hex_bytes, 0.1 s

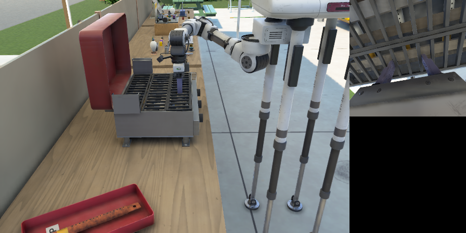R 9 502 1274, 2 100 0, 4 0 100, 70. Base. Camera 674, -1 45 89, 100 3 0

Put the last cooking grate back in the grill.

8027FD8118008157FF742800800800
